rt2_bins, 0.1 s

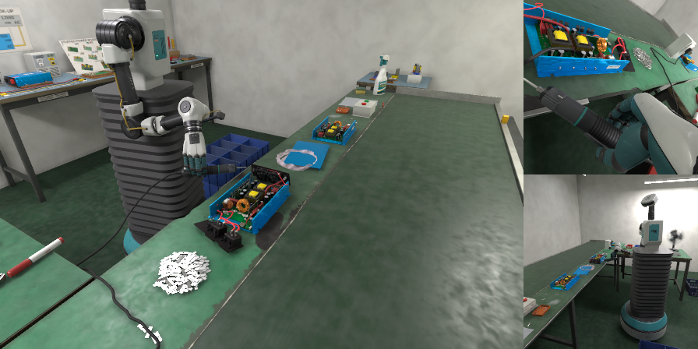R 389 -320 43, 0 5 -100, 45 -89 -4, 33, tips 15 19 124, 21 66 126, 4 67 125, -12 67 122, -27 65 109. Base. Camera 864 -1184 556, -25 84 -48, 96 28 0

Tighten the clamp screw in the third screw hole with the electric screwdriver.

0 128 128 128 128 128 128 208 128 128 128 128 128 128 128 128 128 128 128 128 128 128 128 128 128 128
